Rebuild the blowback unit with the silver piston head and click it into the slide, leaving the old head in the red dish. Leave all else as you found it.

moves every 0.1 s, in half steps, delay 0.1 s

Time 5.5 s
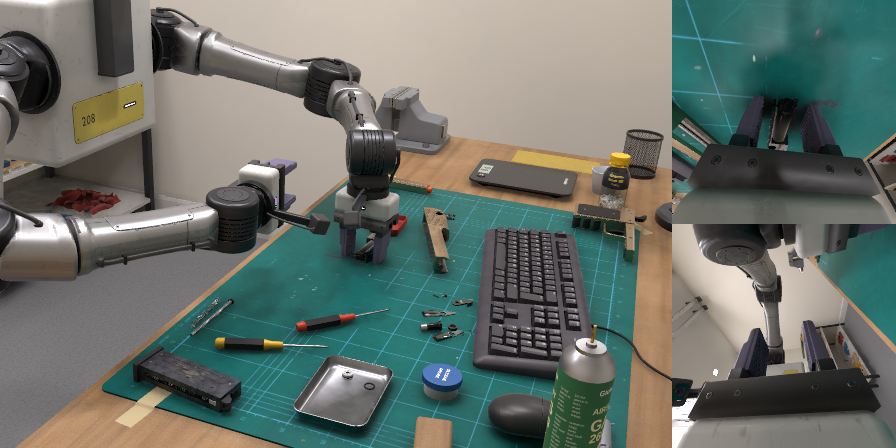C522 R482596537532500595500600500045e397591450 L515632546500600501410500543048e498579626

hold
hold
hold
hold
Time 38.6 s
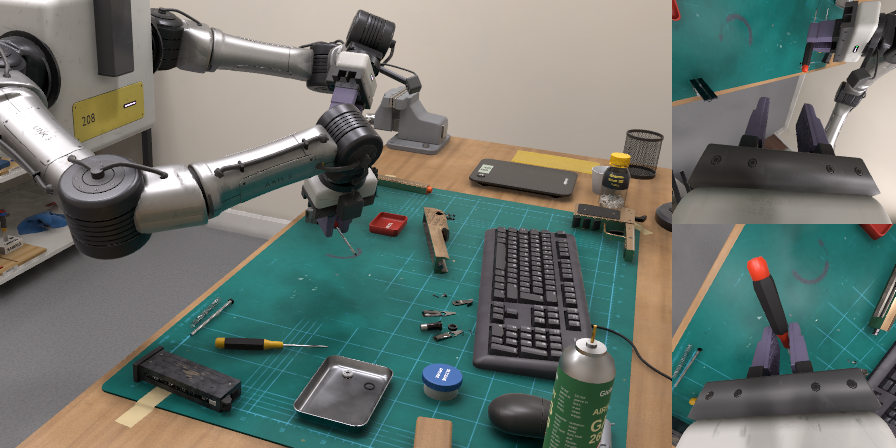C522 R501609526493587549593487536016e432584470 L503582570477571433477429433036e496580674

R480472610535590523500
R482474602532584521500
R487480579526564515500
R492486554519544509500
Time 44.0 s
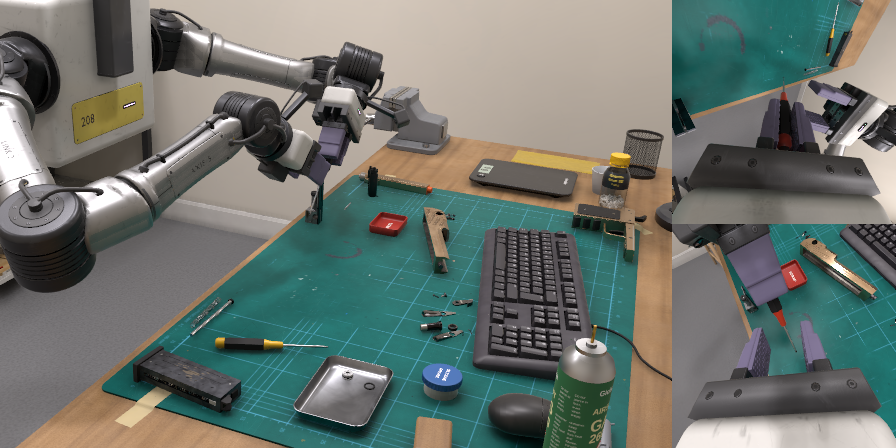C522 R492596546554558560576496435040e417592460 L498594558477573436471432433014e497586665

R486502507519556466500e469602532 L505472537518534476500
R485504505519558466500 L504466541519542472500
R488502505520560465500 L503464545522546469500
R490502505519564463500 L499464547525550466500
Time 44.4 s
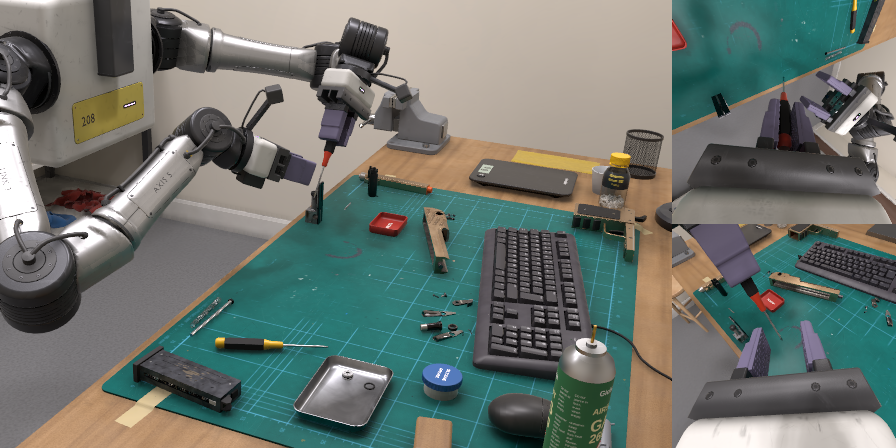C522 R489596548585535539544492410040e410609464 L500588566476584451444447437014e498578664

R488506511519564463500 L495462551527552463500
R484516531514558469500 L489462557529558459500
R482528556510550477500e498598645 L485464559530566457500
R490534581505542486500e509574647 L480482549527576463500e498436506
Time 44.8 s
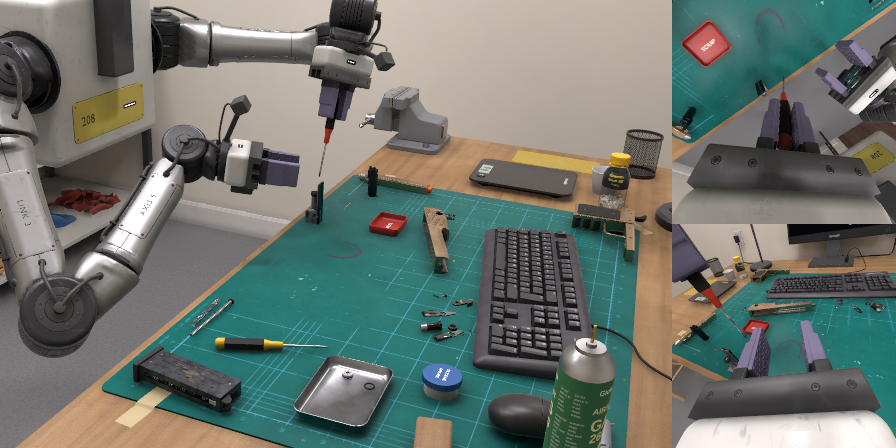C522 R486598552599510503503498400040e407634486 L498580576487596476412477458014e500567663

R496538595501534490500e513554642 L480504535524584473500e498442506
R501538599498528493500e513538634 L480520522520586480500e497452503
R501542599497526495500e506528626 L481528513515580486500e498480496
R499550592497526495500e500520612 L485532505509556492500e501500496
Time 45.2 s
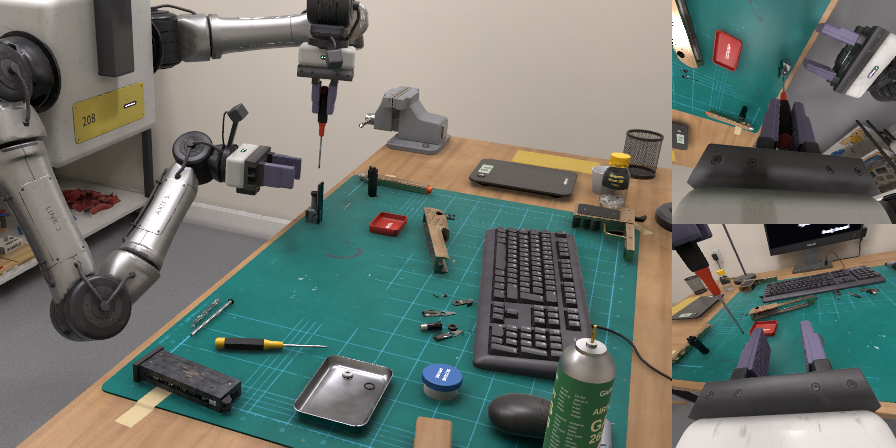C522 R485605571598503480480500402040e409646514 L494581583498600496401498513014e499556664

R499562582498522493500e493514590 L490534505505530497500
R501578557498514496500e483512549 L495534503501512499500
R502586531e477510517 L497530500
R504574511e480508498 L500518497500500500500
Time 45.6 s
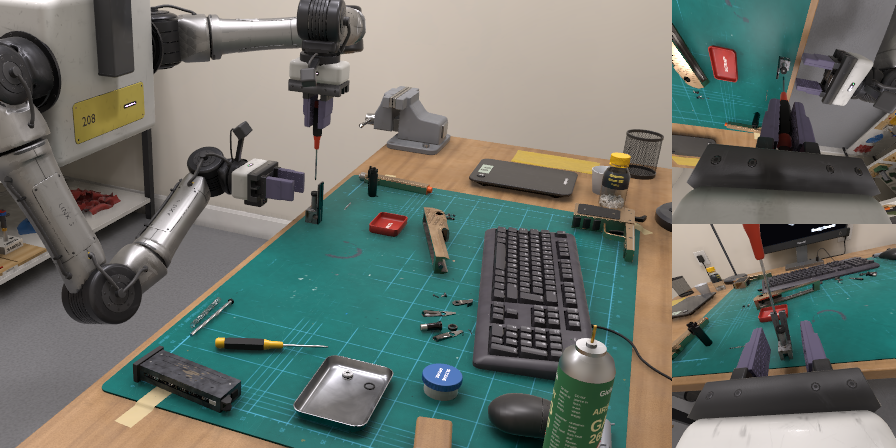C522 R485619585594499467467499406040e407650533 L492588584500600499406500533014e499557664

R502552504
R503524503
R501508501 L501500501
hold
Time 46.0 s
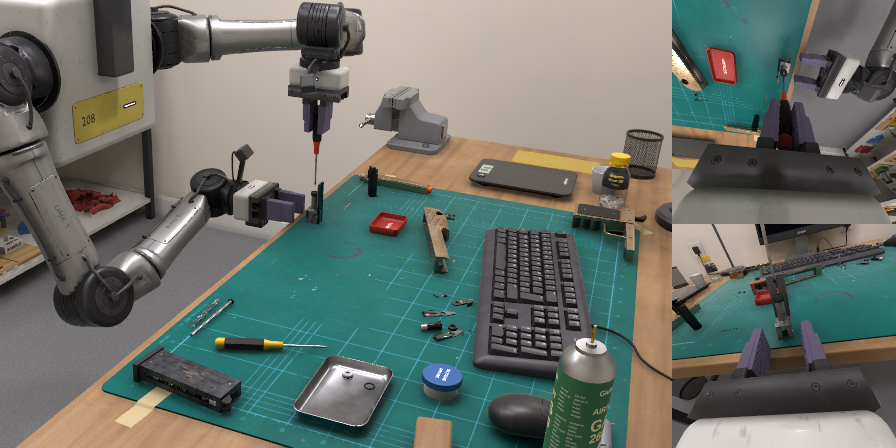C522 R485628587594499467467499406040e404651533 L492589584500600500405500533014e499558664

hold
hold
hold
hold
R518500495 L500500500500518500500
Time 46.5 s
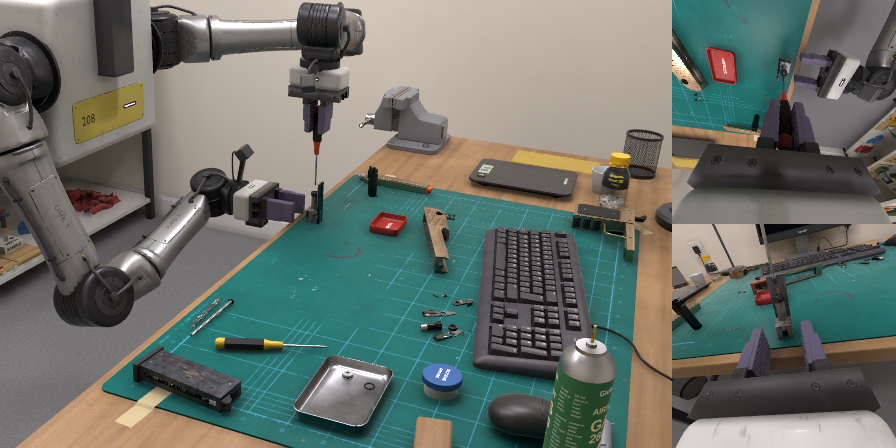C522 R485628586594500467467499406040e404651533 L492590584500600500405500533014e499558664

R533500489503498500500 L500500500500540500500
R543498485 L500500500500570500500
R537498485501498501469 L500500500500590500500
R522498493500500500500 L500500500501602499500
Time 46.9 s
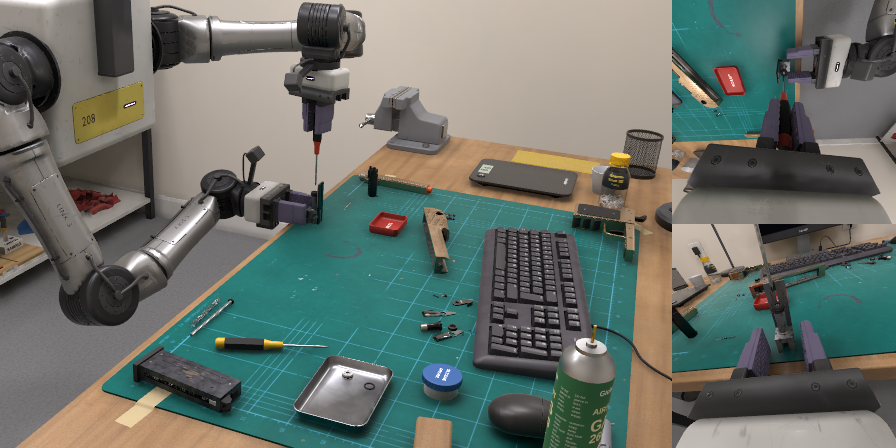C522 R492628584595500468468500405040e407650532 L492590584500600500422500563014e499559664

R507500498 L500500500501608499500e500490500
Re505498497 L500500500500610500500e497476503
L500500500500610500500
L500504500500610500500
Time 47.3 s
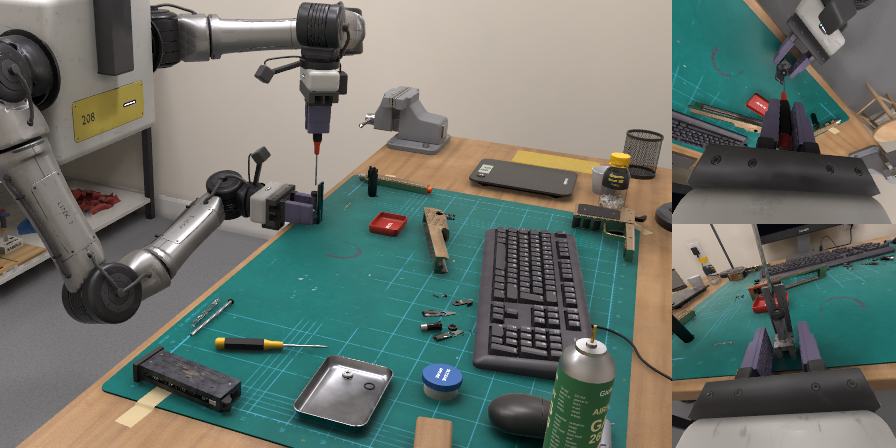C522 R494628584595500468468500405028e408648531 L492590584500600500487500599014e499558664

L500502500500610500500
L499506501500610500500e500506500
L500506500500608500500
L501506501500606500500
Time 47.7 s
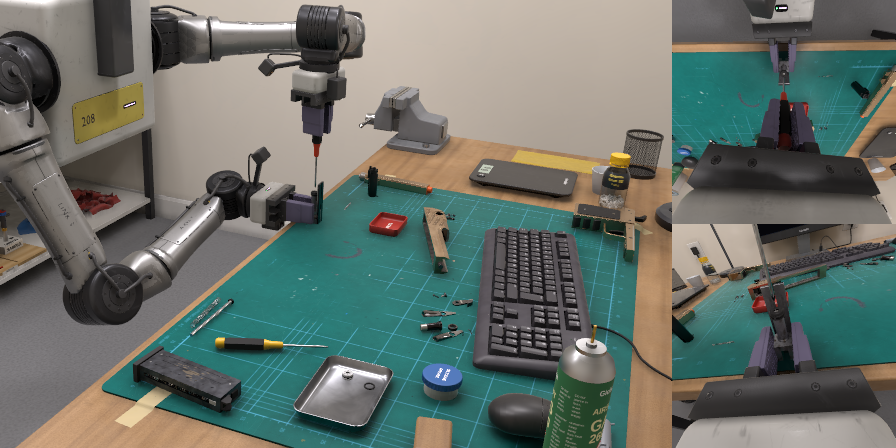C522 R494628584595500468468500405021e409649531 L492591584500600500560500580014e499560664

L501506501500598500500
L500504500500576500500
L500504500500550500500
L500506500500526500500
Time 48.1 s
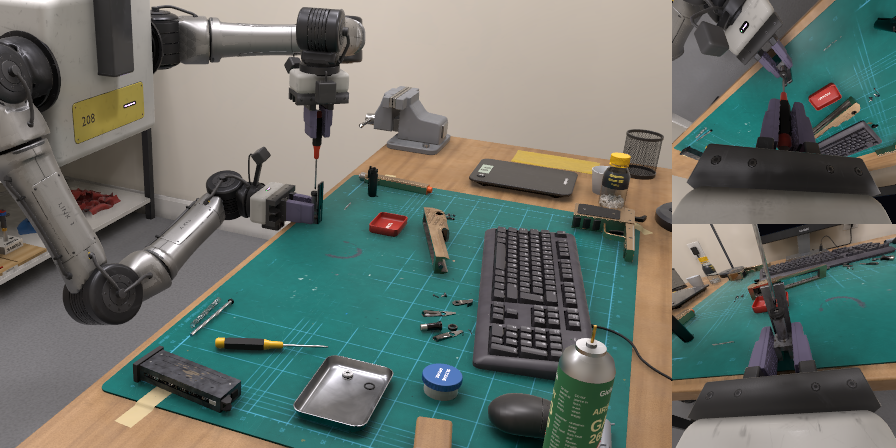C522 R494628584595500468468500405021e409649531 L492592584500600500595500531014e500562664

L500508500500510500500
L500510500
L500510500
L500510500
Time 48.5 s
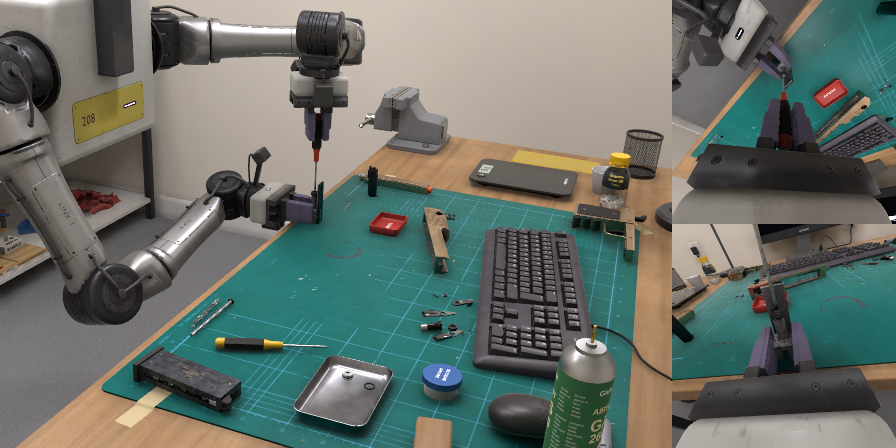C522 R494628584595500468468500405021e408649531 L492593584500600500597500523014e500563664

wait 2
L500510500500454500500e499494504
L499510501500406500500e499492504
L499510501500382500500
L497510500500380500500
